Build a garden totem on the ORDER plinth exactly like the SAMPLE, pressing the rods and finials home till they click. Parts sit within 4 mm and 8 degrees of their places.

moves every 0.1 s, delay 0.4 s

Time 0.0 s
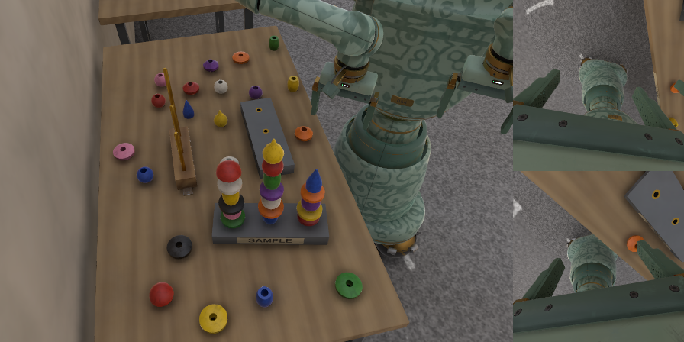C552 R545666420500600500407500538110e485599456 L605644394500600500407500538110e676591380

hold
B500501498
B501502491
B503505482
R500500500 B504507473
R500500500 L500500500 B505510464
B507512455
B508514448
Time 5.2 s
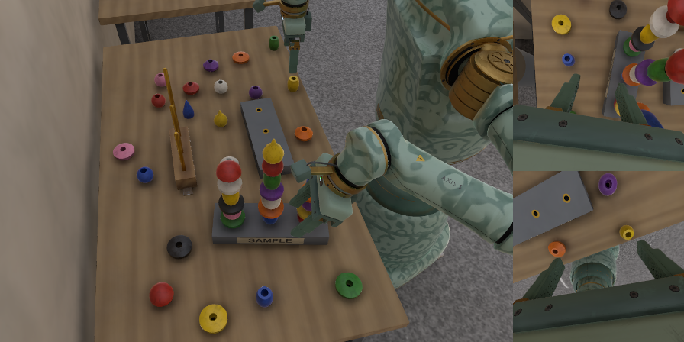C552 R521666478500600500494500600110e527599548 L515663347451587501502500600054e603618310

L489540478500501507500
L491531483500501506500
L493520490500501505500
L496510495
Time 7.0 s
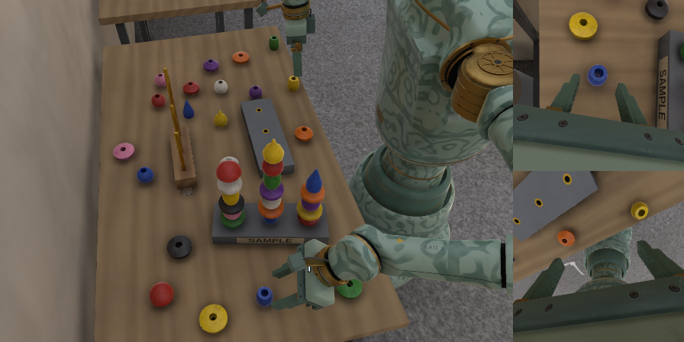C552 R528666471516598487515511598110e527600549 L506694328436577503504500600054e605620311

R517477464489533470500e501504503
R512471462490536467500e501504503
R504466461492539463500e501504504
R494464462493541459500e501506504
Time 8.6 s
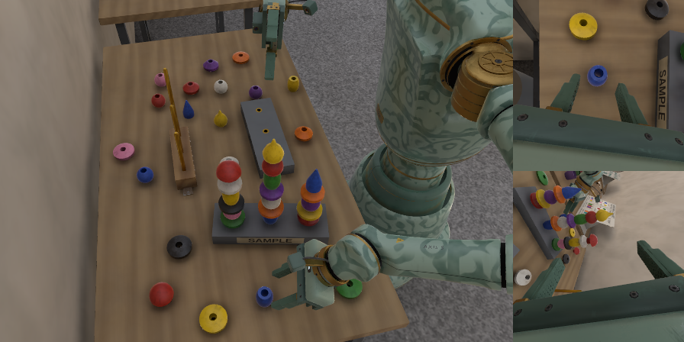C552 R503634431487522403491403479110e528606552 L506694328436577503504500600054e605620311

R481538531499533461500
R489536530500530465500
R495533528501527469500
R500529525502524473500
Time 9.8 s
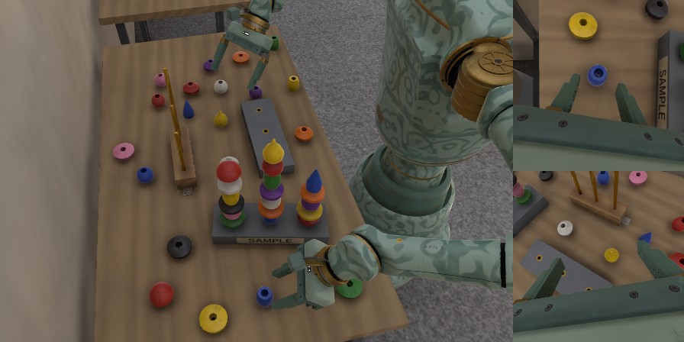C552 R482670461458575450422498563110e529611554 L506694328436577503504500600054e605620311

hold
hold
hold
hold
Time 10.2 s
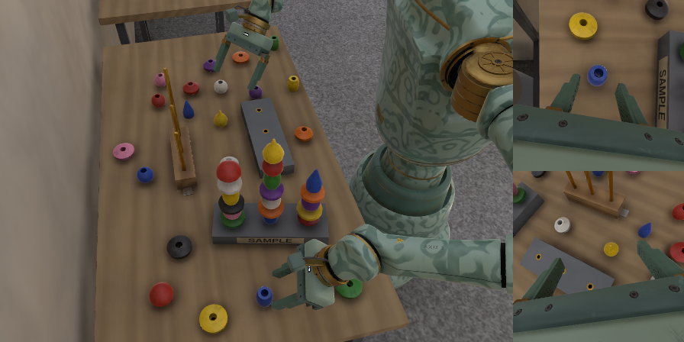C552 R483671462459576450423500564110e529611554 L506694328436577503504500600054e605620311

R501499500
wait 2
R493503496
R485508492500501500500
R474514486
R466519481500501500460
R461522477500500500460
R459523475500500500460
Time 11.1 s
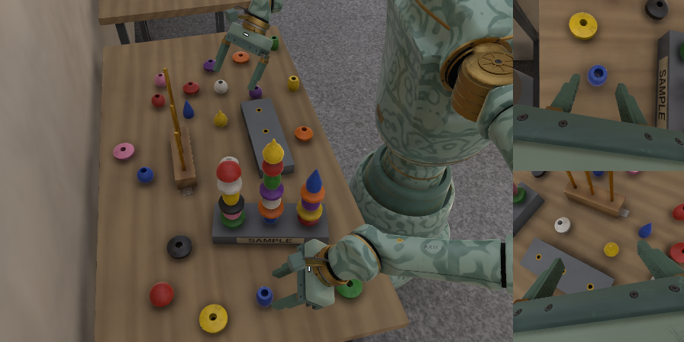C552 R482671461459576450423500564110e528611553 L506694328436577503504500600054e605620311

R460522476500500501460
R463520479500500501465
R472515484
R481509488
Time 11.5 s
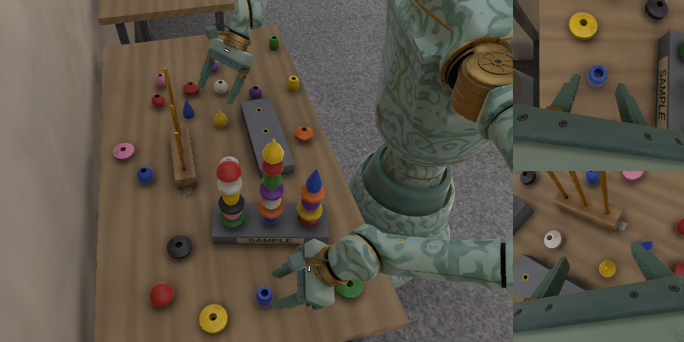C552 R468679454459577451424500564078e522616542 L506694328436577502504500600054e605620311

R491504494
hold
hold
hold
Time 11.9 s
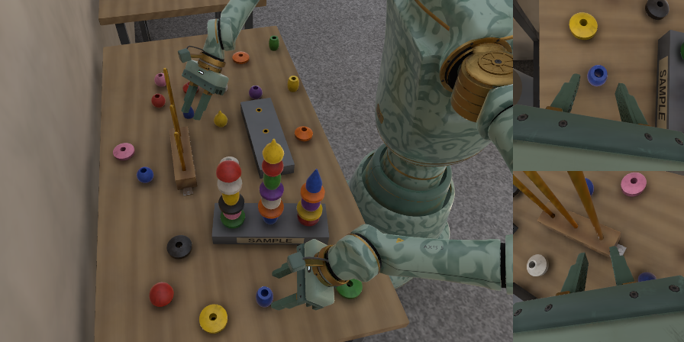C552 R452688444459577451423500564034e516625524 L506694328436577502504500600054e605620311

hold
R494501494
R489502488
R488504484
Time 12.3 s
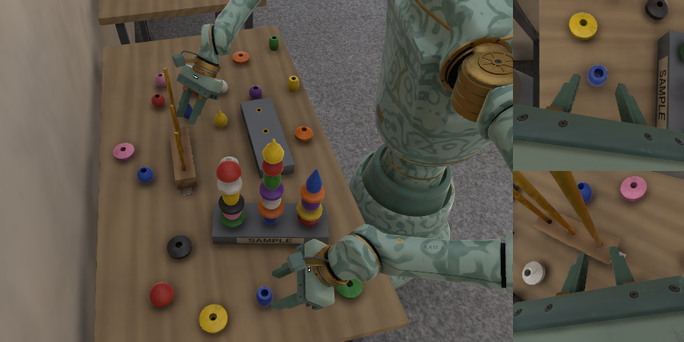C552 R451688443459577451423500564034e516625524 L506694328436577503504500600054e605620311

R489503486
R493502491
R496501496
hold
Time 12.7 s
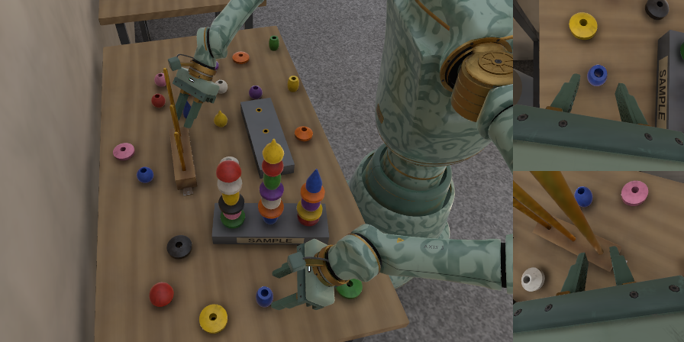C552 R448689440459577451423500564034e516627520 L506694328436577502504500600054e605620311

hold
hold
R501499500500500500466
hold
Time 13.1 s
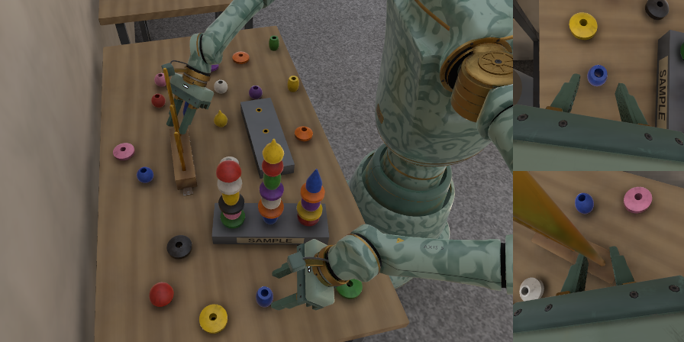C552 R445690437459577451423500564034e516629513 L506694328436577503504500600054e605620311

hold
hold
R500498500
R500494500e499493500
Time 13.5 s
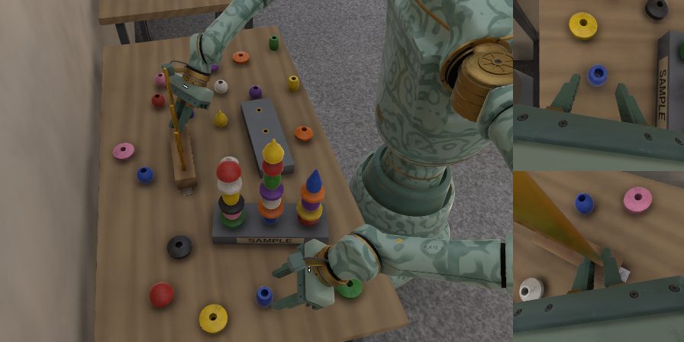C552 R445690436459577451423500564009e516629513 L506694328436577503504500600054e605620311

R500487500
R501481500
R501477500
R501476500
R505477501499502500500
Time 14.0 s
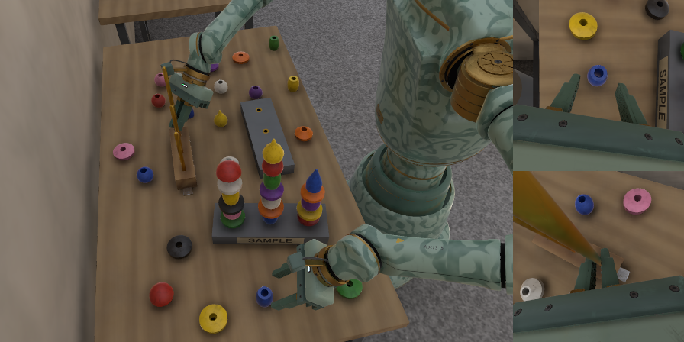C552 R445688436459577451423500564009e515627513 L506694328436577503504500600054e605620311

R513481503500504500500
R519487504500506500500
R523495506500508500500
R526501506500508500500e502482511
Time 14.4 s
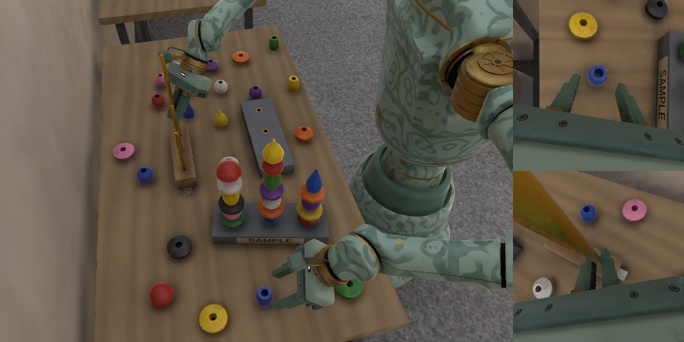C552 R445679437458577451424500565009e515621516 L506694328436577503504500600054e605620311

R527502505500508499500
R528501504500509499500
R530499503500510500500
R532498502500511500500
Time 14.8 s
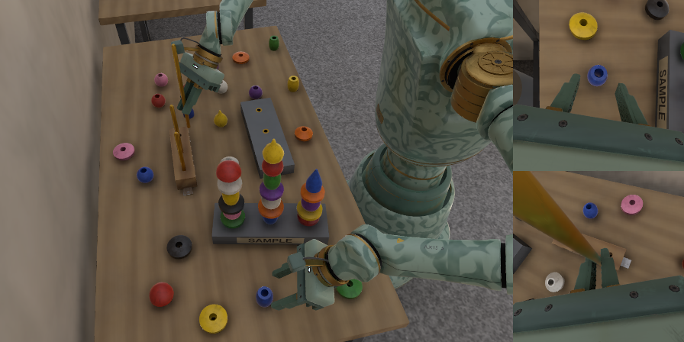C552 R454676439453576456431500573009e516613521 L506694328436577503504500600054e605620311

R534497502500511500500
R536498503500512499500
R538499504500513499500
R540500504500513500500e499493489
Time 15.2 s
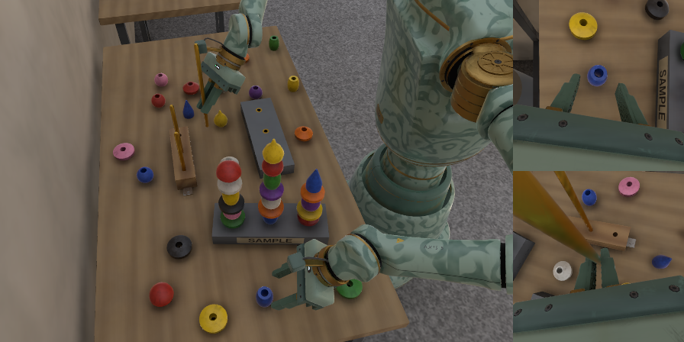C552 R467676440447576463442500582009e516610524 L506694328436577503504500600054e605620311

R541501504501513500500e499491484
R541500503501513499500e499489479
R541499502501513499500
R535501501501511499500
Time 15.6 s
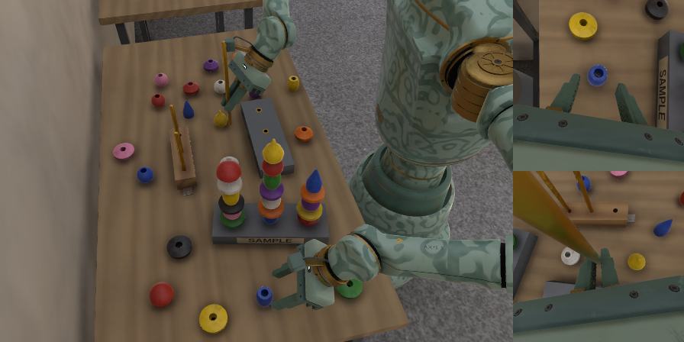C552 R483676442441576472458500591009e516608523 L506694328436577503504500600054e605620311

R525505500500508499500
R514506500500505500500
R507503500
hold
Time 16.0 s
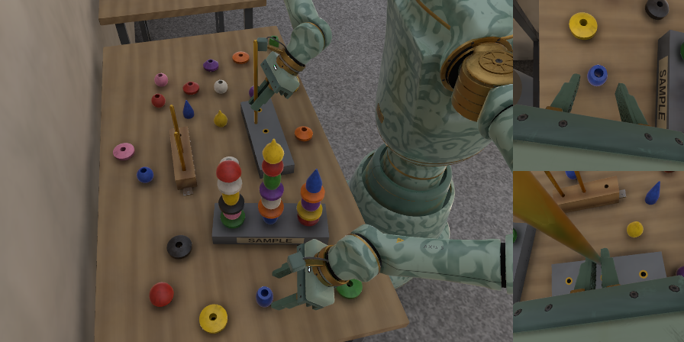C552 R499676443438576483474500597009e516604514 L506694328436577503504500600054e604620311

hold
hold
R499508501
R499516502
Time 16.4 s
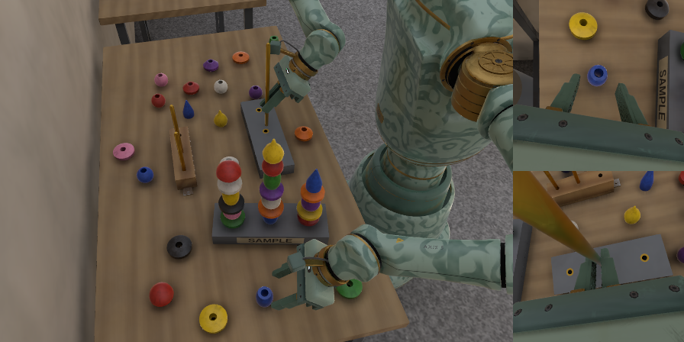C552 R502678443437576486478500598009e516604511 L506694328436577503504500600054e604620311

R500518502
R501514501500500500500
R501508500
hold
hold
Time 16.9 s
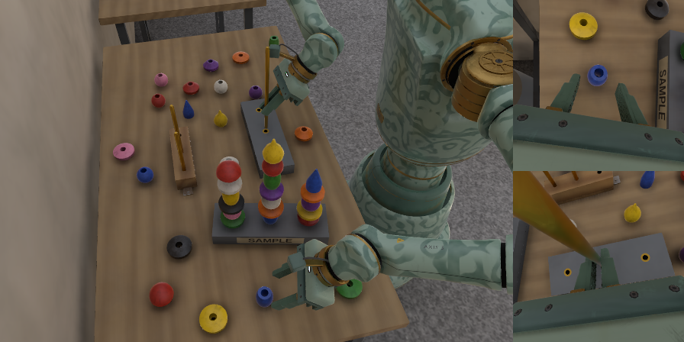C552 R502682443437576486478500598009e515608510 L506694328436577503504500600054e605620311

hold
R501506501 L493506500501500500500
R500512501 L486513500
R500514500 L483519501
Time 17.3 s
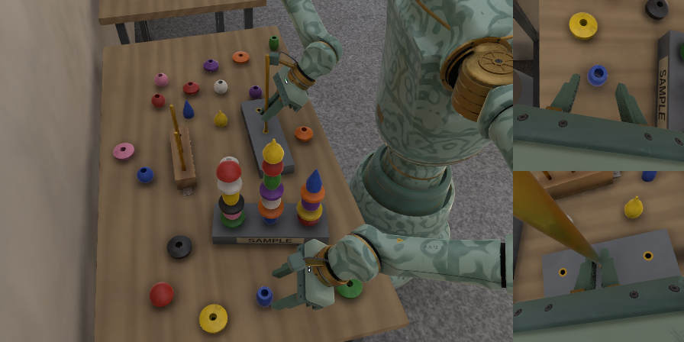C552 R502686443437577486478500598009e515610510 L506694328436577503504500600054e605620311

R500510500 L486520501
R499507500 L491515501
R498508500 L495509500
L498504500
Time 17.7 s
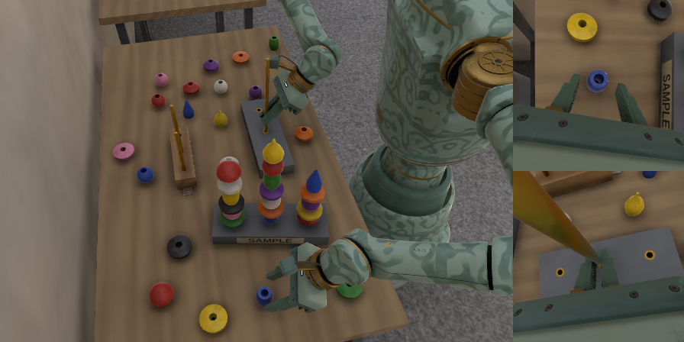C552 R502690443437577486478500598009e515613510 L501699328436577503504499600054e598621311

hold
R499509501
hold
hold
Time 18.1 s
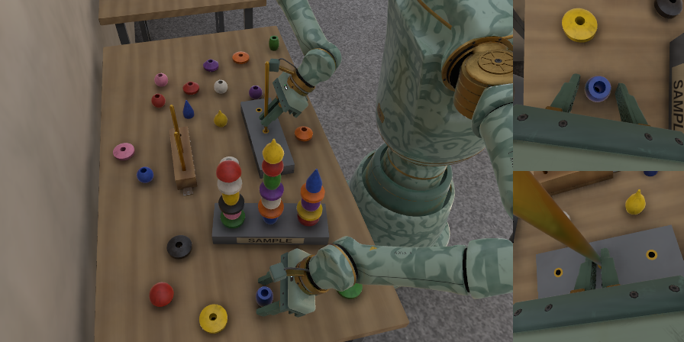C552 R502690443436576486478499598009e515614509 L499703328436577503504500600054e593622311

hold
L498500500
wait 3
R500503501
R501499501
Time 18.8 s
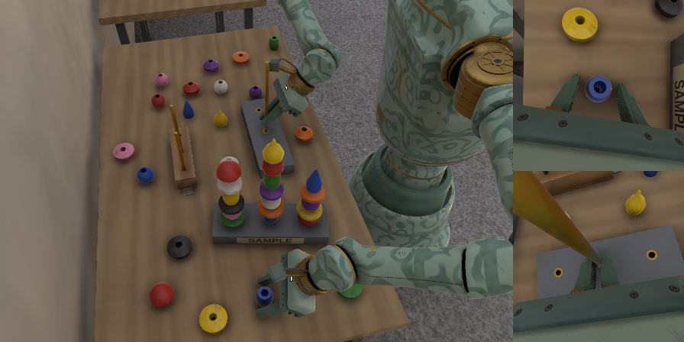C552 R502690443436576486478499598009e515614509 L499703328436577503504500600054e592622311

R501498501
hold
hold
hold
R501498501500500499513 L500499500500500500478
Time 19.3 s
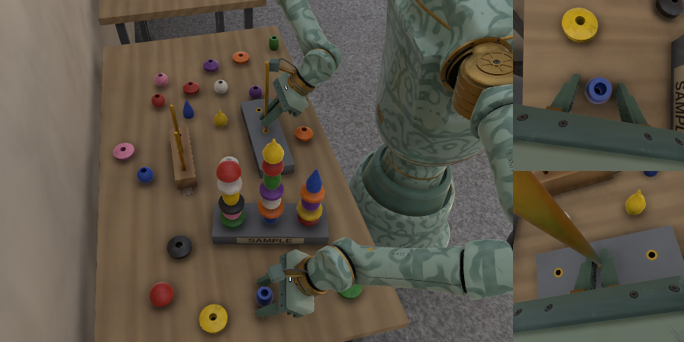C552 R502690443437576486478499598009e515614509 L498704328436577503504500600054e593622311

hold
hold
hold
R502499500 L501499501
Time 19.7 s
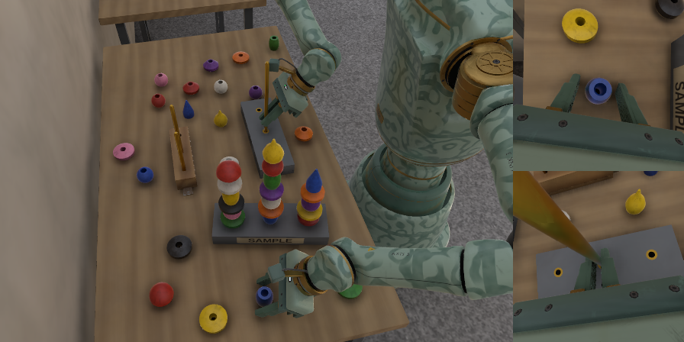C552 R502690443437576486478499598009e515614509 L498703328436577503504500600054e593622311

R508497501 L501491502
R516494504 L500481504
R519489510500498500500 L499468508500499501500
R516485517500498500540 L498458512500498500500
R503484528500498500540 L497450515500498500500
